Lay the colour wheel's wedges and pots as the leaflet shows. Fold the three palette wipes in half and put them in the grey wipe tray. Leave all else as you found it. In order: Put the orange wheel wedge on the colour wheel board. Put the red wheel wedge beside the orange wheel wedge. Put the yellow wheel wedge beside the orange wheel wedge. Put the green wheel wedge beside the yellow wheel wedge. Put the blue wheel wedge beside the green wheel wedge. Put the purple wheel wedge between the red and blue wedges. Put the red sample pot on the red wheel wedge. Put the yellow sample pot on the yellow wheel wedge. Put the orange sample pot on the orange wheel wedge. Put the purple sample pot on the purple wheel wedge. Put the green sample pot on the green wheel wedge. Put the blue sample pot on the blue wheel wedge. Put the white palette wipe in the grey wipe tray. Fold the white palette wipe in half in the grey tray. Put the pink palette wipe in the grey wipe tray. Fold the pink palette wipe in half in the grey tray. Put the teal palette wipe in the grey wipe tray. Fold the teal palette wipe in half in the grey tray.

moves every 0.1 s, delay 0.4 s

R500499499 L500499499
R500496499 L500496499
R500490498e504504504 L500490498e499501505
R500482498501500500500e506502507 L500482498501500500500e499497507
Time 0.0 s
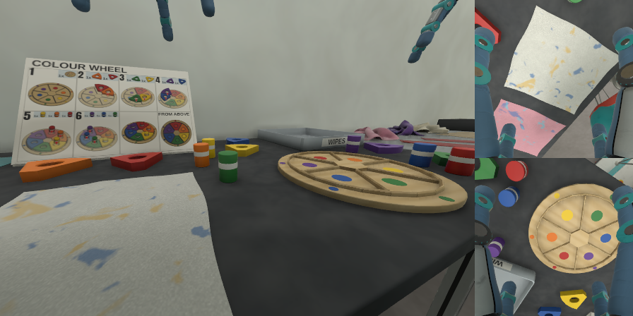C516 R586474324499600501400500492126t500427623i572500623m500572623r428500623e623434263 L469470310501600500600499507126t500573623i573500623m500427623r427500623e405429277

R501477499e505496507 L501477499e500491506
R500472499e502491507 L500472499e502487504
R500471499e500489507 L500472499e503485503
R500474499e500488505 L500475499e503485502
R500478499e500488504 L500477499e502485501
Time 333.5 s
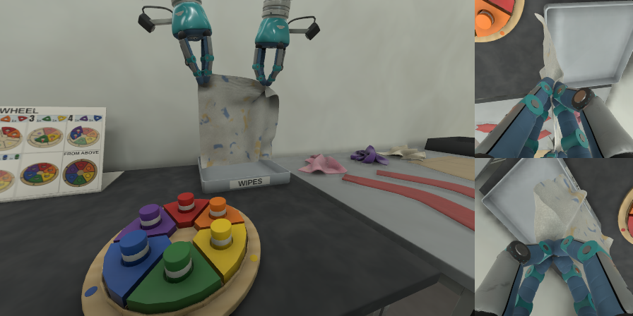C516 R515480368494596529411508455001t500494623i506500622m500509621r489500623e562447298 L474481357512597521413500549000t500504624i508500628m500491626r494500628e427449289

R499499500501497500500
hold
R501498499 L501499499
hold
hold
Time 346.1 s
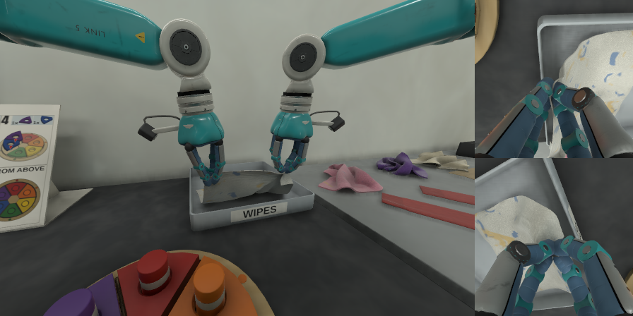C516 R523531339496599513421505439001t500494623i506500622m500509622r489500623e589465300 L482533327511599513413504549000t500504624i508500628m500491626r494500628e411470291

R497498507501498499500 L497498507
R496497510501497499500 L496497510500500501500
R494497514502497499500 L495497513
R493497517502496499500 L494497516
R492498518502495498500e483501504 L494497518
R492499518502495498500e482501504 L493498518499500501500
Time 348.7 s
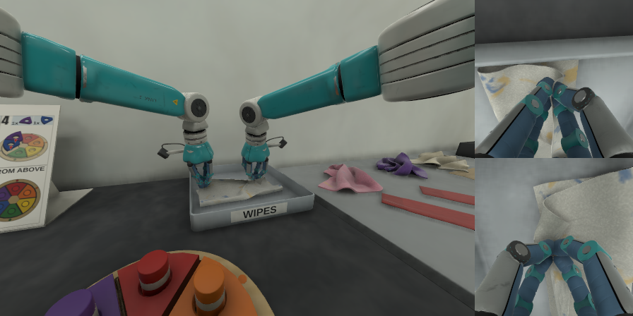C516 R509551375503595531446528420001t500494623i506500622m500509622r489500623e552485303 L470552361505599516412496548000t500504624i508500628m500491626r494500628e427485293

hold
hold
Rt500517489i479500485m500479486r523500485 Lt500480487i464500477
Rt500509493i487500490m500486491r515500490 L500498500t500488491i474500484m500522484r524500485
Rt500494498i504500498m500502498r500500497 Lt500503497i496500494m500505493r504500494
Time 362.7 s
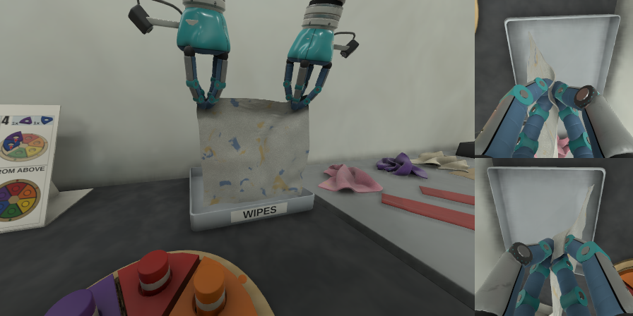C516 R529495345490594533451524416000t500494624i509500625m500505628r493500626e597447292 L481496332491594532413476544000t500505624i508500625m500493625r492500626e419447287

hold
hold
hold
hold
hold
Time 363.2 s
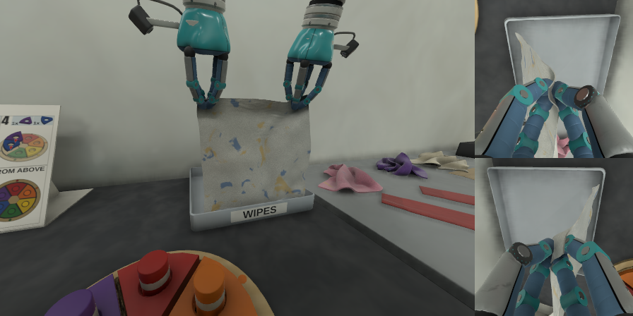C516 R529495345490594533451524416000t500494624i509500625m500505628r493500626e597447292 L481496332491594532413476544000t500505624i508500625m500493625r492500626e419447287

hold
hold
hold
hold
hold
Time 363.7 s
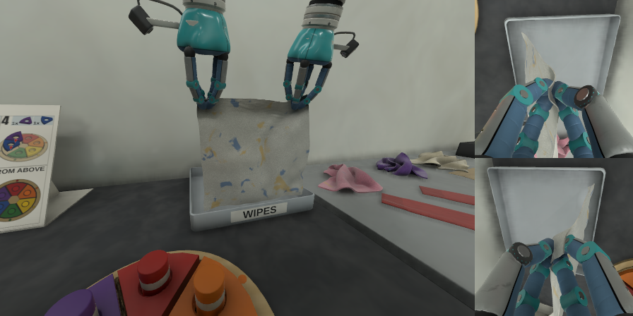C516 R529495346490594533451524416000t500494624i509500625m500505628r493500626e597447292 L481496332491594532413476544000t500505624i508500625m500493625r492500626e419447287

hold
hold
hold
hold
hold
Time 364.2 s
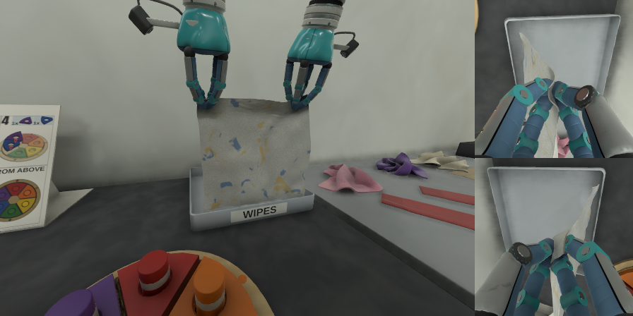C516 R529495346490594533451524416000t500494624i509500625m500505628r493500626e597447292 L481496332491594532413476544000t500505624i508500625m500493625r492500626e419447287

hold
hold
hold
hold
hold
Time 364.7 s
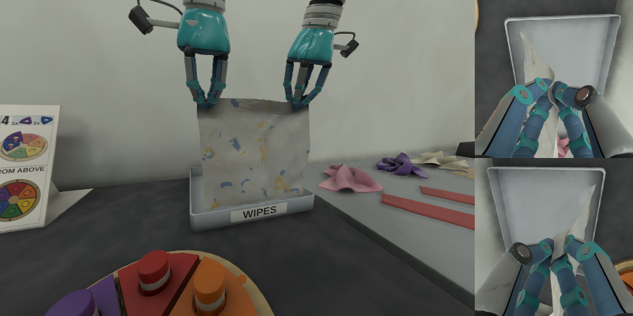C516 R529495346490594533451524416000t500494624i509500625m500505628r493500626e597447292 L481496332491594532413476544000t500505624i508500625m500493625r492500626e419447287

hold
hold
hold
hold
hold
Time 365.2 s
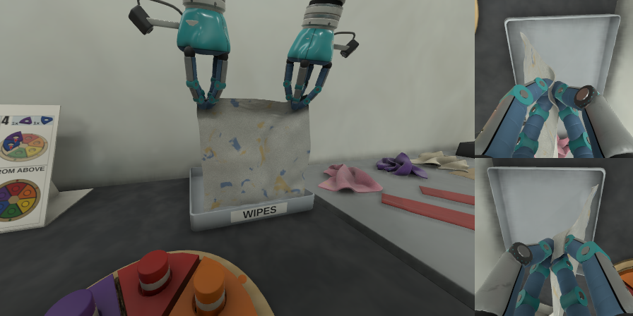C516 R529495346490594533451524416000t500494624i509500625m500505628r493500626e597447292 L481496332491594532413476544000t500505624i508500625m500493625r492500626e419447287

R500501501 L500501501501500500500
R500503502501500500500 L500504502
R499507505 L499507504501500501500
R498509507502500501500 L498510507502500501500
R497512510503500501500 L497513511503500501500
R497514513504500501500e496506504 L496514514503500501500
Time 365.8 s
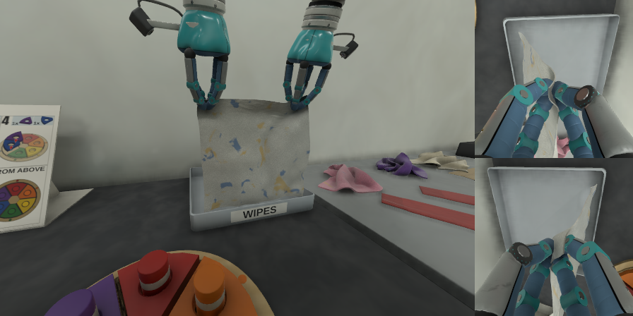C516 R529495346490594533451524416000t500494624i509500625m500505628r493500626e597447292 L481497332490594533413476544000t500505624i508500625m500493625r492500626e419447288

R496514516504500501500 L495514516504500501500
R496514518504500501500 L495514517504500500500
R495514518504500501500 L495514518503500500500
R495513518504500501500 L495513519503500501500
R494513518504500501500 L494513519503500501500
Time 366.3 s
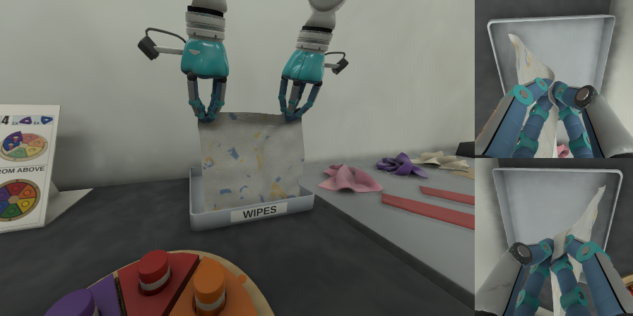C516 R527502353489592538451528418000t500494624i509500625m500505628r493500626e595451294 L479504339488592538414472542000t500505624i508500625m500493625r492500626e419452289

R495512518504500502500 L494512518503500501500
R494513518504500502500 L494512518504500501500
R495513519505500501500 L495513518504500501500
R495513518505500501500 L495513519503500500500
R494512518504500501500 L495512519503500501500
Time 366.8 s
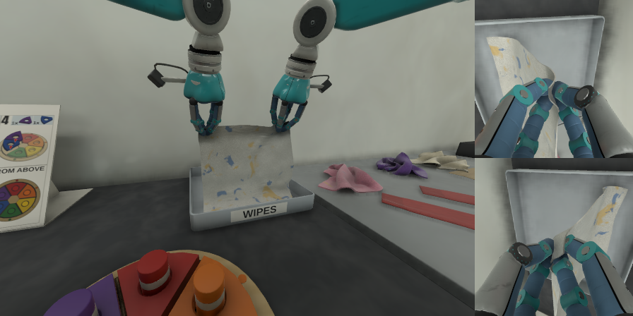C516 R524510362487589544450532419000t500494624i509500625m500505628r493500626e591456297 L477512348487590542414469541000t500505624i508500625m500493625r492500626e420456291

R494512519504500501500 L495512519504500501500
R494513518504500501500e487510505 L495512518504500501500
R495513518505500501500e488509504 L494513519503500501500
R495513518505500501500 L494513519503500500500
R495513518504500501500 L495512518504500500500
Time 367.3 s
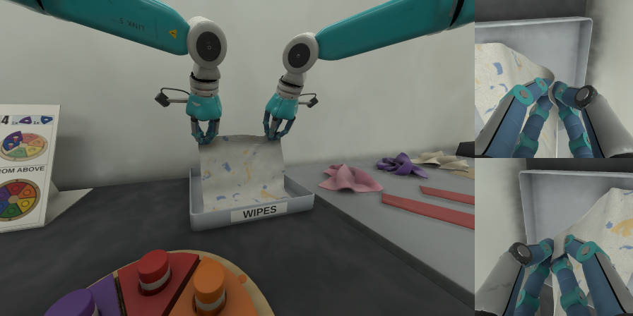C516 R521517373485585550449537422000t500494624i509500625m500505628r493500626e586463301 L474519359486587547415465539000t500505624i508500625m500493625r492500626e422462292

R495513519504500501500 L495512519504500501500
R494512518504500502500 L495512518503500501500
R495512517504500501500 L495511517503500501500
R496509514504500501500 L496510515503500501500
R496507511503500501500 L497507512
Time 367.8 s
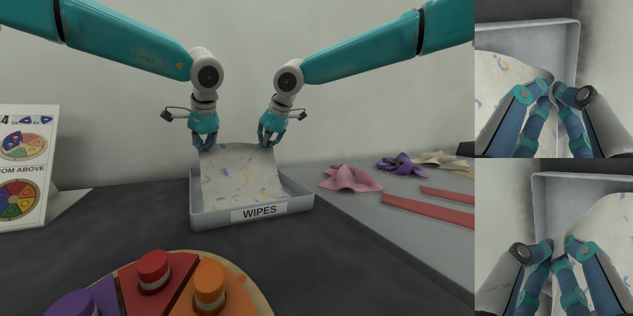C516 R518525384483581556449542425000t500494624i509500625m500506628r493500626e579469303 L470527370485584552415462537000t500505624i508500625m500493625r492500626e425468293

R497505508503500501500 L498505508502500500500
R498503505 L498503505
R499501502
hold
hold
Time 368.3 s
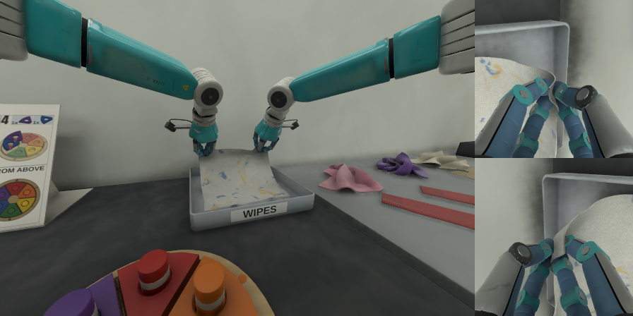C516 R515531392482577561448545428000t500494624i509500625m500506628r493500626e571477304 L468533378483581556416459535000t500505624i508500625m500493625r492500626e431475294

hold
hold
hold
L500498500
hold
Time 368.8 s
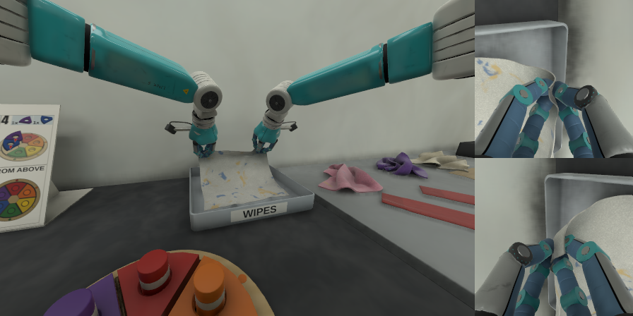C516 R515532393481577562448545428000t500494624i509500625m500506628r493500626e570478304 L467534379483581556416459535000t500505624i508500625m500493625r492500626e431476294

L501498499
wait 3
R501498497 L500498497
R502498494 L501498494
R503498491499500500500 L502498491
R503498488 L503498488
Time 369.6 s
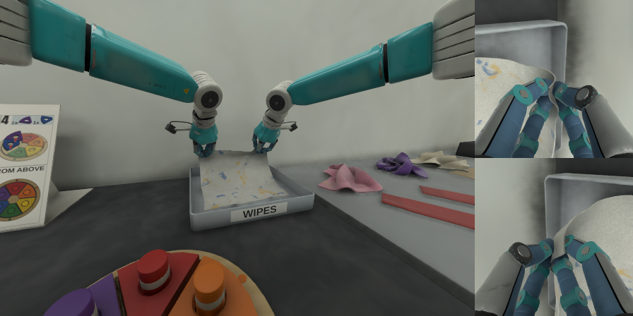C516 R515532393481577562448545428000t500494624i509500625m500506628r493500626e570478304 L468534379483581556416459535000t500505624i508500625m500493625r492500626e432476294

R504498485498500499500 L503499484
R505498482498500499500 L504499481499501501500
R506500480498500499500 L505501479
R506502480498500499500 L505503480499500500500e493494499
R506505481498500500500 L505506481e495494499
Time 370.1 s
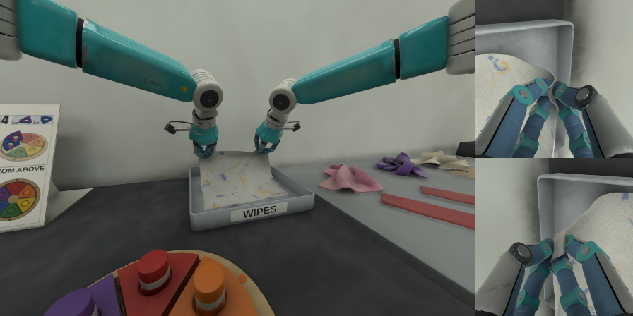C516 R516532389482577561448545427000t500494624i509500625m500506628r493500626e574476304 L469533375483581556416459534000t500505624i508500625m500493625r492500626e429475294

R506507482e513496497 L504507481e495498500
R506510482499500500500 L505510481
R505509483 L504511483
R505511484 L504512484
R505512484499500500500 L504512484
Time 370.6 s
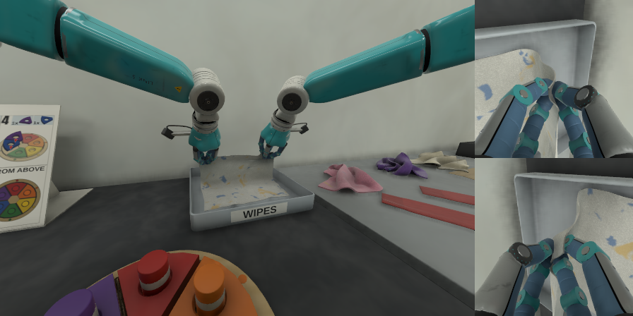C516 R520535378483580558448542426000t500494624i509500625m500506628r493500626e583473303 L472536364484582556416459536000t500505624i508500625m500493625r492500626e424471294

R505513485 L504513484
R504513485 L503514485
R504514486 L504515485
R504515486 L504514486501500501500
R504514487 L503514487
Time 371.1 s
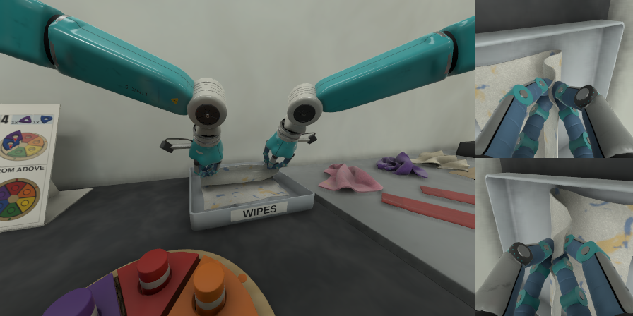C516 R522540371483581557448541425000t500494624i509500625m500506628r493500626e588473301 L474542356484582555416459536000t500505624i508500625m500493625r492500626e423473294

R503513488 L502514488
R502512489 L502512489
R502509491 L502509491501500500500
R502506494 L502507494
R502504496 L501504496
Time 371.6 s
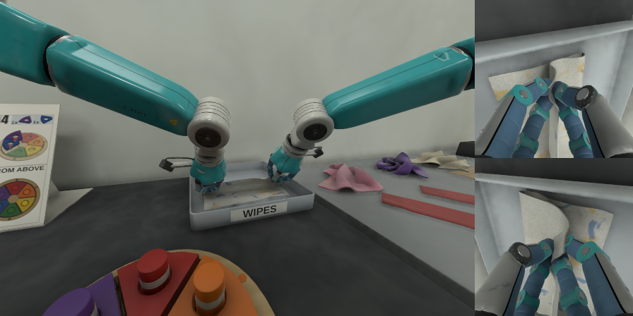C516 R524549364483581556448541425000t500494624i509500625m500506628r493500626e592477300 L476551349483581556416458535000t500505624i508500625m500493625r492500626e424477294

L500501497
L500499498
hold
hold
R501499498 L500498498
